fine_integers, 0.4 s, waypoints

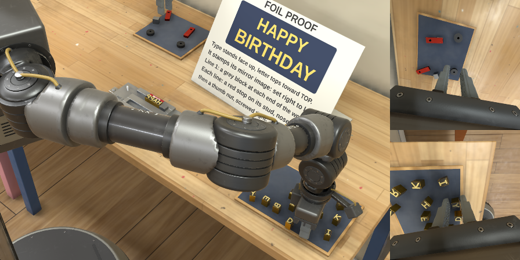R 538 -508 32, 0 0 -100, -80 -59 0, 23. L 563 281 123, 0 0 -100, -91 -41 0, 23. Base. Camera -10 -1035 1055, 32 63 -71, 89 -45 1
53775,-50758,3207,28004,-14141,14,2292,56260,28060,12324,26331,-17110,-49,2294,0,0,0

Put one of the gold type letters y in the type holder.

53770,-50758,3201,28003,-14147,15,0,56265,28054,12321,26333,-17111,-53,2294,-2,-2,-1
